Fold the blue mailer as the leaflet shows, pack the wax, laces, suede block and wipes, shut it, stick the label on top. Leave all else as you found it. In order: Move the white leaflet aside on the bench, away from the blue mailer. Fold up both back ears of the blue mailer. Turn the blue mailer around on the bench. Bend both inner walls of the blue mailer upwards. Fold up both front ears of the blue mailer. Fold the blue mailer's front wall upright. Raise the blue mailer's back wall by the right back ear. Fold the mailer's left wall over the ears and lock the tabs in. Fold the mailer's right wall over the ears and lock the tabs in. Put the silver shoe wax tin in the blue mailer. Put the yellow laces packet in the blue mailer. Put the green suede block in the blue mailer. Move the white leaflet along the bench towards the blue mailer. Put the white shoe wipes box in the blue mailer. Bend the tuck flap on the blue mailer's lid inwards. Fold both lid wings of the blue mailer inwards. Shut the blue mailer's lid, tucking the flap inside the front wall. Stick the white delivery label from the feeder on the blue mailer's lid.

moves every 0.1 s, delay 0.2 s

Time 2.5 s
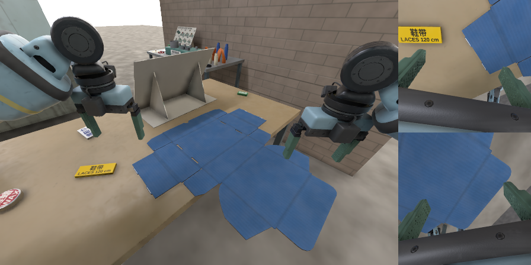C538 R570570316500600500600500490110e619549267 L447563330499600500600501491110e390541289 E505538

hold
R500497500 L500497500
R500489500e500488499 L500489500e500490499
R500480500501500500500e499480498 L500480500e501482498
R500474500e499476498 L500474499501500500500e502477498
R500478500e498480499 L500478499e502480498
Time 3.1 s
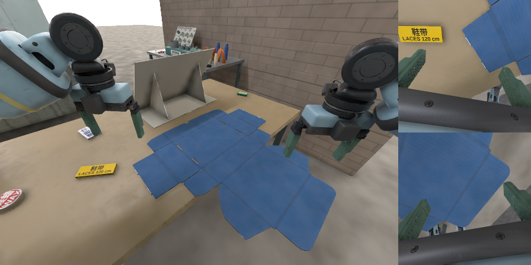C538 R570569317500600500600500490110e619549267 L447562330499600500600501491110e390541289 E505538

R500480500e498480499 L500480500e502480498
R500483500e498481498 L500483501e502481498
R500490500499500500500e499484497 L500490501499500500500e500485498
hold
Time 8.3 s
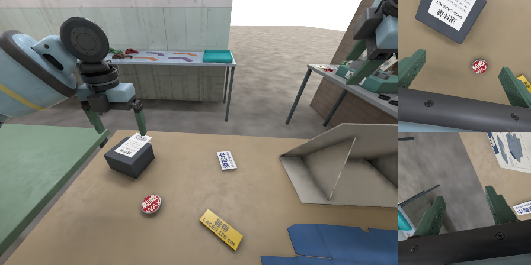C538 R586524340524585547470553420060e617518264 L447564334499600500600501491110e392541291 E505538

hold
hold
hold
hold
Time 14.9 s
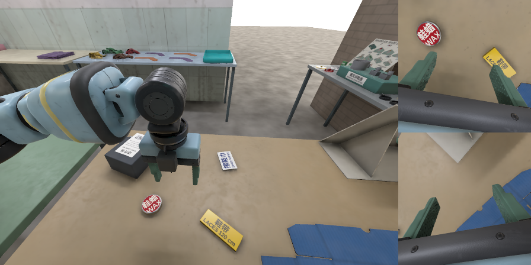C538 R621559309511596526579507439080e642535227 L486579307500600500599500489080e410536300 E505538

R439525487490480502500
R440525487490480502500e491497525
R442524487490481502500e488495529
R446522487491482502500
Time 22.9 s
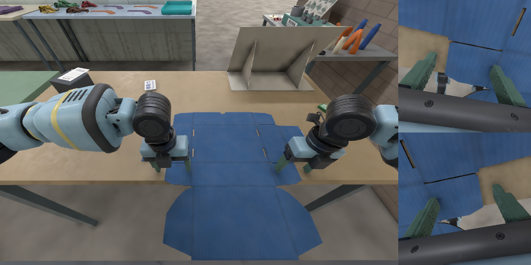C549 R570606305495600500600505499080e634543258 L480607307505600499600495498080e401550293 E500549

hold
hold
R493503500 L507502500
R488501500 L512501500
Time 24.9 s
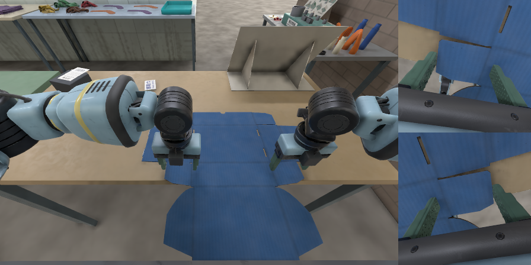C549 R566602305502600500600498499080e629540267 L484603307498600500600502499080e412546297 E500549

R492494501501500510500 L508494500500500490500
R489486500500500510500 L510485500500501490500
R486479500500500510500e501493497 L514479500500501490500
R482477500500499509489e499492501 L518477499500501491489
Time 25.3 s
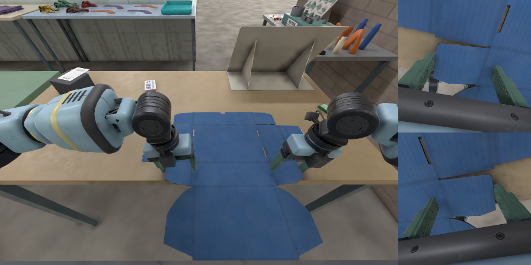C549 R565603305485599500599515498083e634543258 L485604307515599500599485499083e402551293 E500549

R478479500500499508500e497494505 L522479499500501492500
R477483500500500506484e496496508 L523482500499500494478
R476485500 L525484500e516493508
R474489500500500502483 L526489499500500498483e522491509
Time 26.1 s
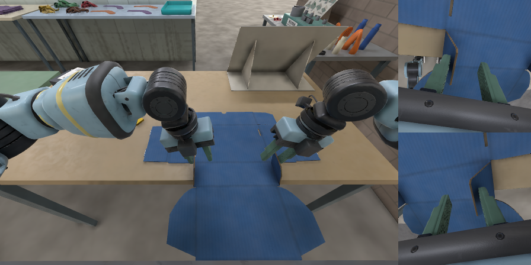C549 R548591305472596500596528499035e630538265 L502592307528596500596472499035e410547296 E500549

R485520500500500507500 L515520500500500493500
R490519501500500507500 L510518500500500493500
R494515500500500506500 L506515500500500494500
R497510500500500505500 L504511500500500495500
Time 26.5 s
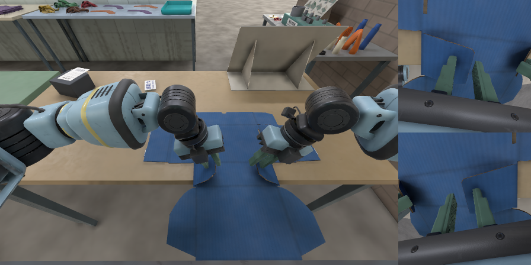C549 R540598305463593500593537499026e628543268 L510599307537593500593463499026e414554297 E500549

R499505500 L502505500500500497500
R500502500
hold
hold
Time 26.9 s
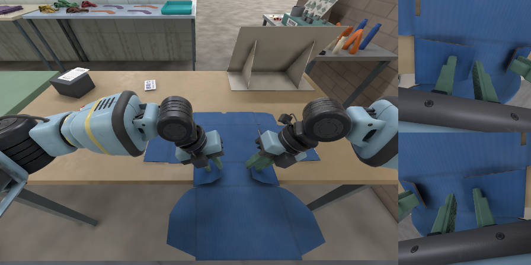C549 R539602305458591500591542499026e629546266 L511603307542591500591458499026e412559295 E500549

R508490500500500496500 L496488500500500505500
R517479501500499492500 L491475499500499510500
R525470501500499488500 L482467499500499513500e504465506
R529467501500500486520 L474465499500500514540
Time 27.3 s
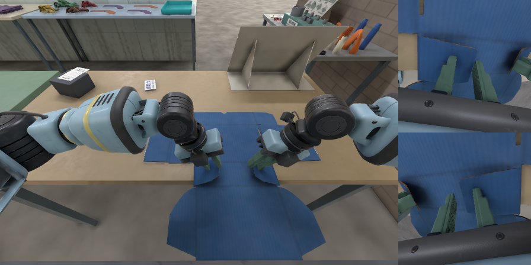C549 R541599305461592500592539499026e629545266 L510599307538593500593462499026e413557296 E500549

R528463500500500487500 L474460500500500513540
R522462500500497489500 L476458500500500510540
R505469500502486492500 L466466503502500507539
R486480500503474495500e485487519 L450478506504500505500
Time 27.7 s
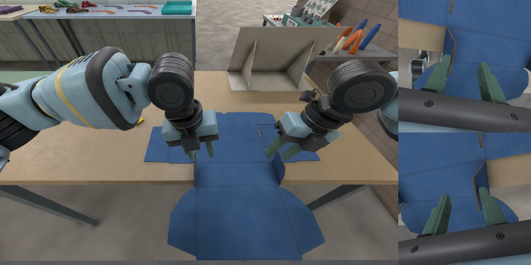C549 R553585306479598500598521500046e630538265 L500584306520598500598480500048e414543298 E500549

R476490500503465496500e479490523 L439490508506499504500
R474497499503462496500e477494525 L435496509507499504500e448494473
R474500499503461496500e476497525 L434499508507499505500
R474500500503461496500e474497524 L434499508506500505500
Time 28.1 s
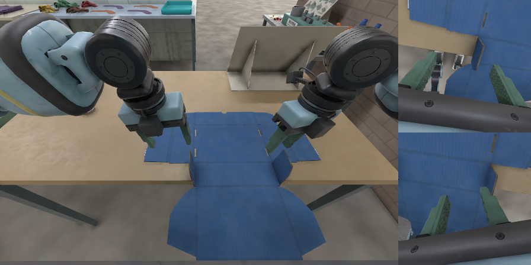C549 R547577305487599497591513540046e625532271 L479575309514599507599487499080e400536292 E500549

R474500500504461497500e474497522 L434499508506500505500
R474500500504461497500 L435499508506499505500
R474501500504460497500 L436498508507499505500
R474501500503460497500 L440499508506499505500
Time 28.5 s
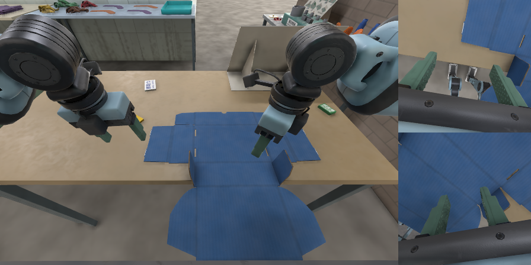C549 R536577305494600497554506584046e614530281 L450574313507598517600493499080e379535277 E500549

R474501501503461497500 L451499506505499504500
R474502501503461498500e473499514 L466499504504499503500
R474503500502460499500e475499512 L483500502
R474504500501460500500e475502511 L495500501
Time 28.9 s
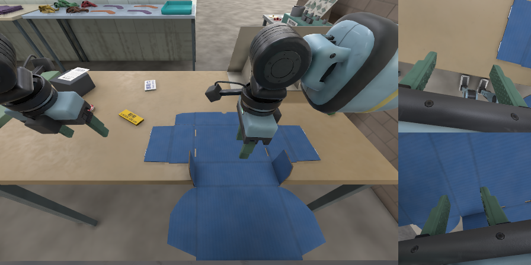C549 R525577306500600499499501600046e602531289 L427574316501597525600499500080e365537261 E500549

R473505500500461500500e476503510
R473504500500461500500
R473504500501460500500
R473505499501460500500
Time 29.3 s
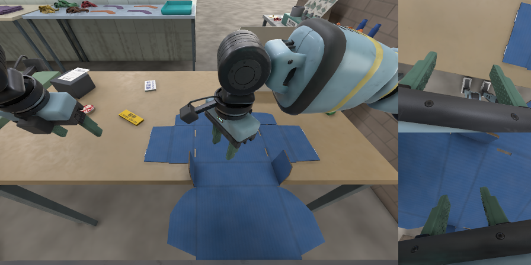C549 R514579306500600500443500582046e591532294 L424574316500597526600500500080e363538258 E500549

R473504500500460500500
R473506500500461500500
R476512500500464501500
R480518500501470501500e484508503
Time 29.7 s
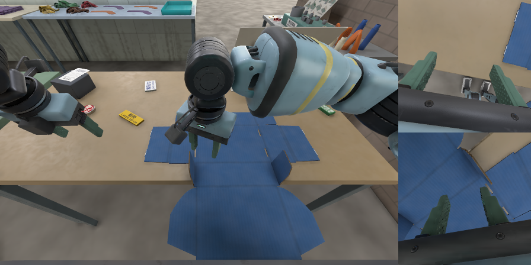C549 R502581306501600500407501536046e580534298 L424575316500597526600500500080e363538258 E500549

R489528500501482500500
R496534499500493500478
R502531500
R504523501500500500460
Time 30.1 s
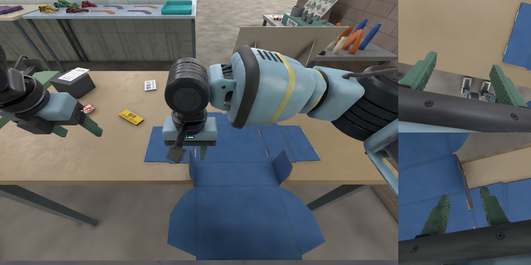C549 R495591306500600500400500501046e572538299 L424574316500597526600500500080e363538258 E500549

R503512500
R501504499
hold
hold
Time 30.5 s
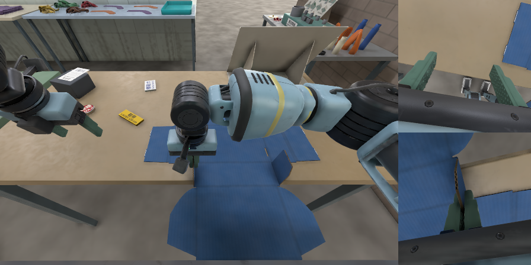C549 R496599306500600500400500500003e573544299 L424574316500597526600500500080e363538258 E500549

hold
R499500509500504501500
R497500520500510500500
R496500531500516500500
R496500537501519500500
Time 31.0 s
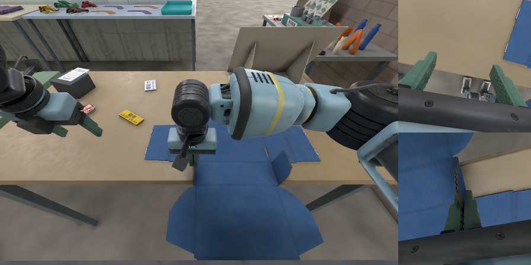C549 R496599308500600500400500505002e573544299 L424574316500597526600500500080e363538258 E500549

R499500542501523500500e490497501
R502500546501526500500e489496501
R506500547501529500500e488498501
R510500545501531500500e491499500
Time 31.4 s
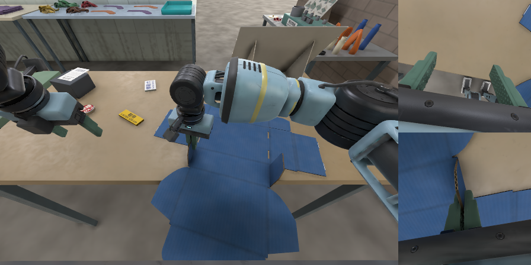C549 R495598325500600499406500535002e569544300 L424574316500597526600500500080e363538258 E500549

R516500541501532500500e494499500
R521500537501532500500e498500500
R526500532501532500500e504500500
R530501526500532500500e508500500
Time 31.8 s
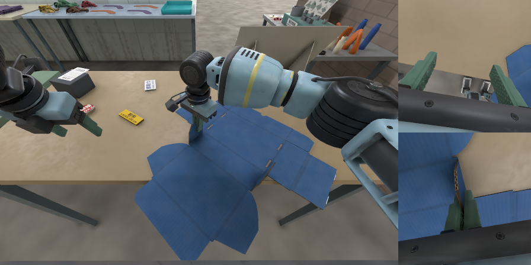C549 R500598343500600500432500573002e564543300 L424574316500597526600500500080e363538258 E500549

R534500522500533500500e513499500
R536500519500533500500
R538500516500532500500
R538500514500532500500
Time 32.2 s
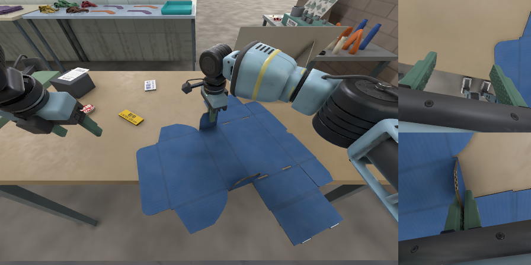C549 R513598354500600500474500597002e567543300 L424574316500597526600500500080e363538258 E500549

R539500512500532500500
R538500510500532500500
R536500507500532500500e521498496
R532500504500532500500e521497495
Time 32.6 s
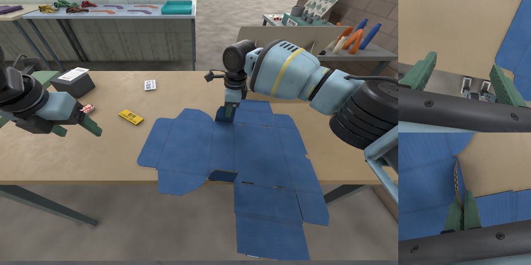C549 R530598359500600500522500598002e576544299 L424574316500597526600500500080e363538258 E500549

R528500501500532500500e520498495
R523501497500532500500
R516500495500532500500
R509500494500532500500
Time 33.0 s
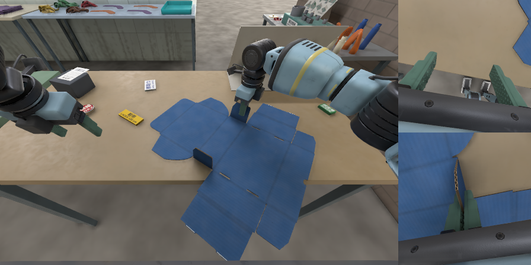C549 R543598361500600500565500576002e585543297 L424574316500597526600500500080e363538258 E500549

R499500496500532500500
R490500498500532500500
R481500501500529500500e486498504
R475500503500525500500e480497505
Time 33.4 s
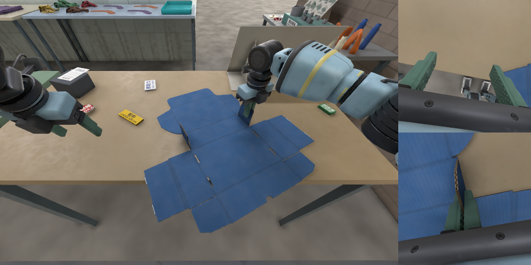C549 R545598359500600500593500537002e589544295 L424574316500597526600500500080e363538258 E500549

R476501505501519500500
R481501504500513500500
R489501503500507501500
hold
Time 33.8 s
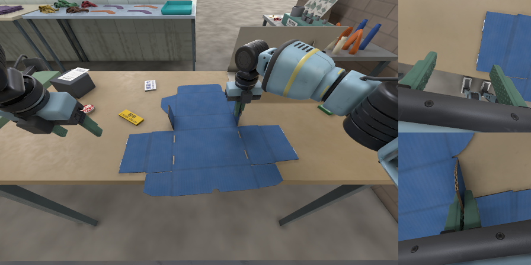C549 R536598360501600500600499504002e582544297 L424574316500597526600500500080e363538258 E500549

hold
hold
R500501500501500500528
hold
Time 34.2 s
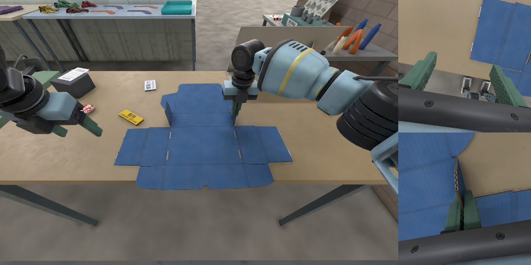C549 R534598361500600499600500500002e579544298 L424574316500597526600500500080e363538258 E500549

hold
hold
R500497500500500500520 L500501501
R500487500 L504508506497500499500
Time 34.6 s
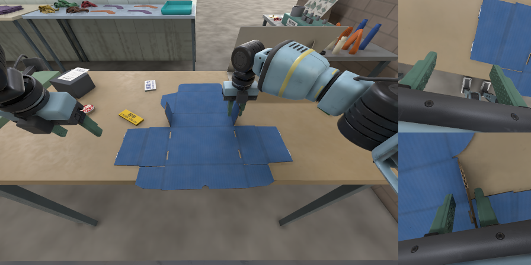C549 R534599360500600500600500500030e580544298 L424574316500597526600500500080e363538258 E500549

R501474499500500500536 L510518513494500499500
R506463493 L516528521491500498500
R513460483499500501500e525480493 L520535526489500497500e523509532
R523474470499500503500e544488486 L522537526488500497500
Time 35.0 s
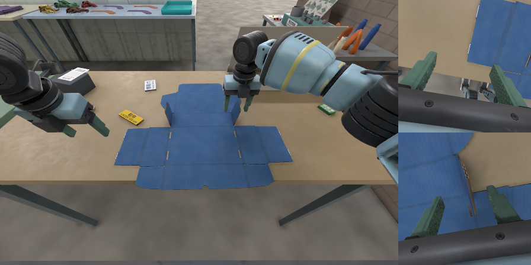C549 R534591360500600500600500500071e580541298 L427579320501598520600499500080e365539261 E500549

R532492460500500504500e556500480 L521536525489500498500
R540509459e558509474 L517534519492500499500
R545518464499499502500e554511470 L511531512495500499500
R548526471 L505529505
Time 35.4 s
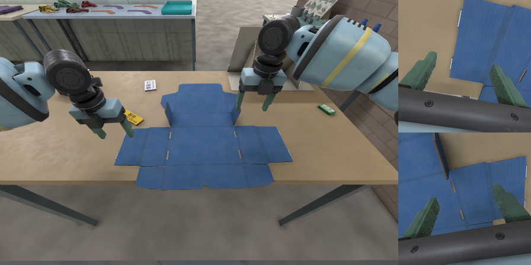C549 R545582347496600501600504500080e597537292 L436595331505600503600495501080e376544275 E500549

R549529477 L502525502
R540531484 L501519501
R526532489 L501514500
R512530494 L500508500
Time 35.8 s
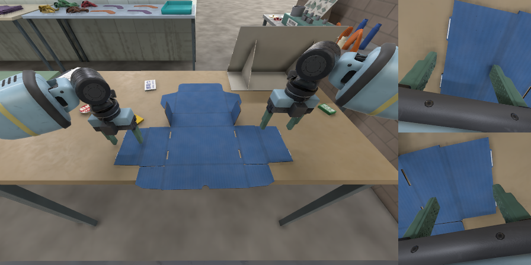C549 R565593335495600500600505501080e618542279 L438606333505600500600495501080e380549279 E500549

R503527498
R499522500
R499515501e499502501
R499507501
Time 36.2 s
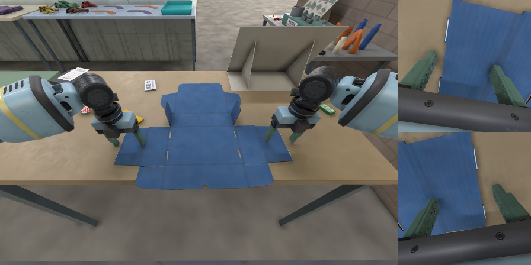C549 R570605333495600500600505501080e622548274 L438608333504600500600496501080e380551279 E500549

R500504501
hold
hold
R495502501 L504502501
R491501501 L508501501
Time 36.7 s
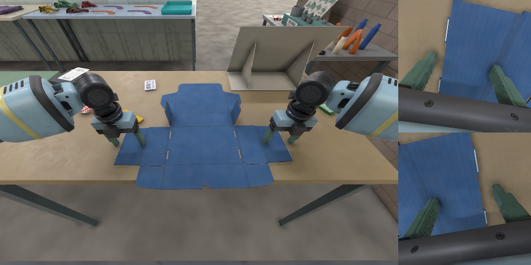C549 R570607333496600500600504501080e622548274 L438608333504600501600496501080e380551279 E500549

R488501501 L511501501
R490500500 L510500500
R494497500 L506498500
R497494500500500500500 L503494500
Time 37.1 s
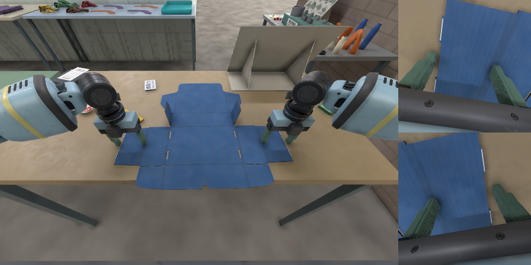C549 R567607333496600500600504501081e621548275 L440608333504600500600496501081e382551280 E500549

R497490500500500495500 L503490500500500505500e507490507
R495488500501500489500 L504488500500500511500
R493488500501500485500 L507488500500500516500
R491489500500500482500 L509489500499500519500
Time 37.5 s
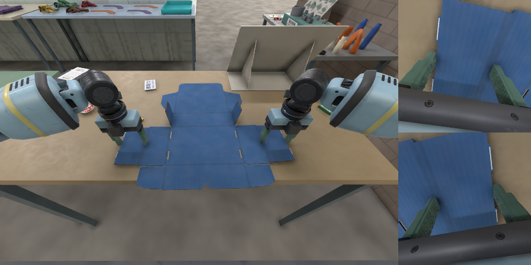C549 R566605333499600500600501501081e619547277 L442606333501600500600499501081e383549281 E500549

R488489500500500480500 L511489500499501520500
R486490500500499480500 L513490500500501520500e536483521
R485491500500499481500e464484521 L515491500500501519500e540478521
R484492500500500482500e463480519 L517493500500501517500e539479517
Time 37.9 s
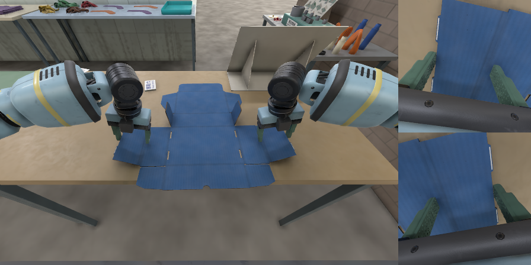C549 R564600333526597500597474500082e610543285 L444602333474596499596526501082e394545290 E500549

R484495500500500484500e463481516 L516496500500500515500e538482514
R485497500500499487500e467484512 L515498500500500513500e536485511
R492498501501499493500e481490506 L508498500500500508500e522491506
R497498500501500498500
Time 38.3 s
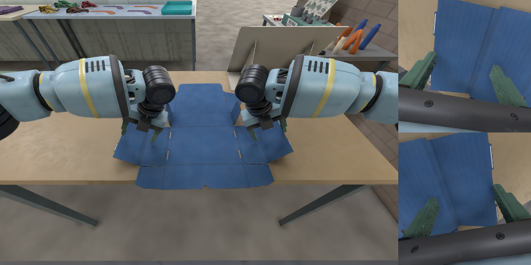C549 R558597333552586500586448501080e595536293 L449598333449586500586551501080e411536297 E500549

hold
hold
R509501500500500509500e519492492 L491500501500500491500e479491493
R518502500499500520500e540490482 L480502501500500480500e456489485
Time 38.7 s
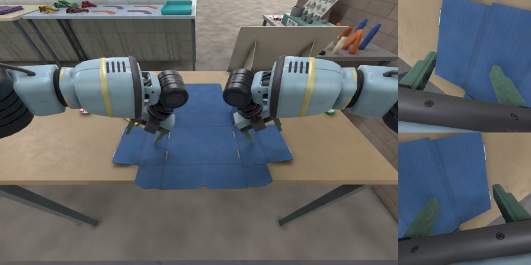C549 R556597333557582501582443500080e590534295 L451598333443582500582557501080e417534298 E500549

R525506500499500530500 L471505500500500470500e433497472
R526511500500500536500 L470511500500501464500e425516462
R521518500500501533500e555526462 L478517501501500466500e437527463
R511522500500500526500e535526472 L489521501501499474500e460525472
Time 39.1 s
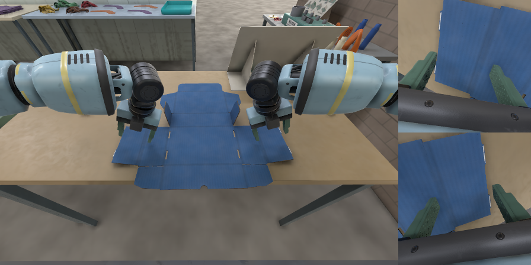C549 R562598333535594500594465501080e604532288 L444599333465594500594535500080e400531292 E500549

R501517500500500515500 L500516501500500486500
R494506500 L506507501500500495500
R491502500 L508502500
R492502500 L507501500
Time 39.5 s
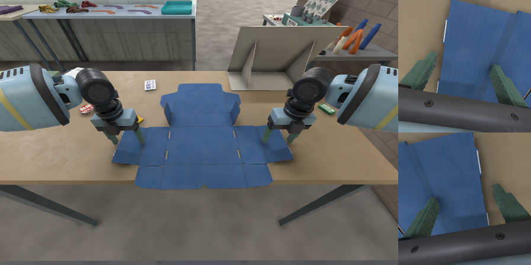C549 R567605333497600500600503500080e621541276 L438606333503600500600497501080e382540281 E500549

hold
L502501500
R498500500
hold
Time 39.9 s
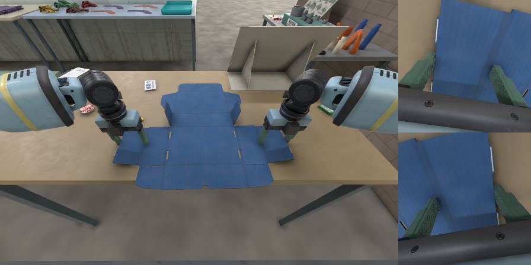C549 R565606333497600500600503500081e619541277 L441607333503600500600497501081e383541282 E500549

L502500500
R497499500 L504499500
R496498500 L505498500
R495496500500500497500 L506496499500501503500
R494493500500499493500 L506493499500501507500
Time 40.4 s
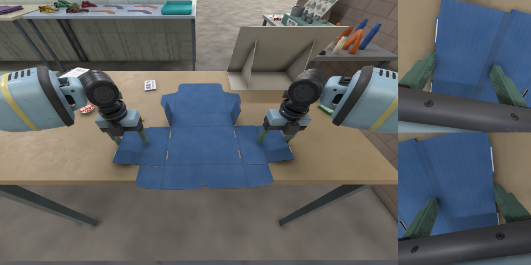C549 R565606333497600500600503500082e619541277 L441607333503600500600497501082e383541282 E500549

R492491500500499488500 L508491500500500512500
R491491500500500484500 L510491500499500516500
R489491500500500481500 L511492500499500519500
R488492500500500480500e465487522 L512493500500501519500
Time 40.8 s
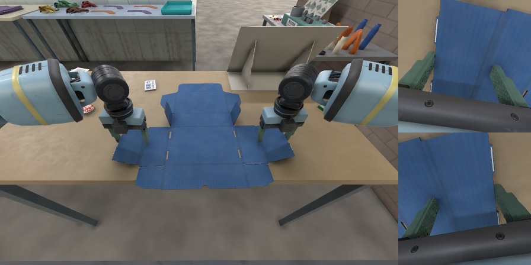C549 R563602333512599500599488500082e615539281 L442603333488599500599512501082e387538285 E500549

R486493500500499481500 L514494500500501519500
R485495500500499483500 L515495500500501518500e540490517
R485497500500500484500 L516497500500500516500
R485498500500500487500e467493513 L516499499500500512500e536492511
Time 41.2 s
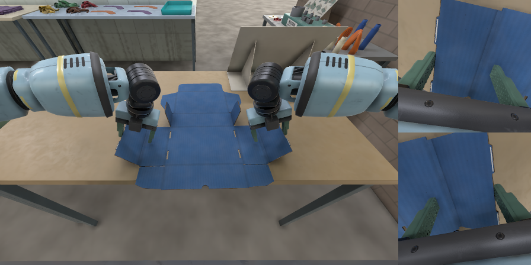C549 R559598333541591500591459500082e602534290 L446600334459591500591541501082e402534293 E500549

R490500500500499493500e479493507 L511501499499501507500e522495506
R495502500500499498500 L506503499
L503504499500500499500
hold
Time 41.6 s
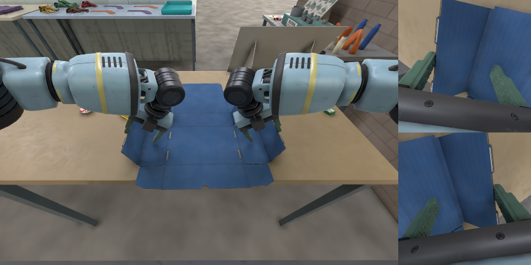C549 R555597333555583500583445500081e589531295 L450598334444583500583556500082e416530298 E500549

hold
hold
R508501501500500508500 L495502499499500491500
R518500501500500515500 L488501498499499484500
R522501501500500521500 L482503498500499478500
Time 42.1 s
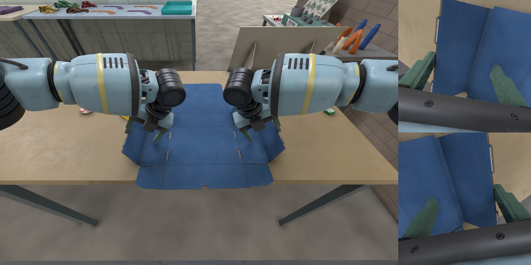C549 R555597333556583500583444500081e589531295 L451598334444583501583556501082e416530298 E500549

R520502498499499524500 L482503497501500476500
R513498484499500521500 L487498484501500479500
R505493470500500517500 L496492470500500484500e459498474
R494491458500500515500e534499471 L507490458500500485500e466497476
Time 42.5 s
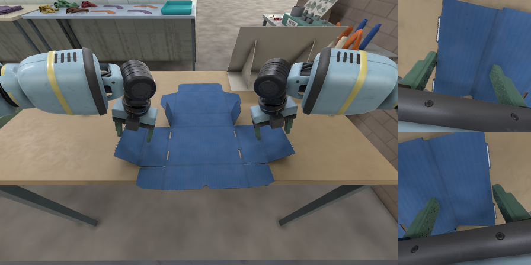C549 R563597333530595500595470501080e607532286 L444599332470595500595530501080e397532291 E500549

R484493452500500516500e529499473 L517492453500500485500
R472499455499500514500 L527499456499500487500
R466506463499500510500 L534507464499499490500
R471516476499500506500 L530516476499499493500
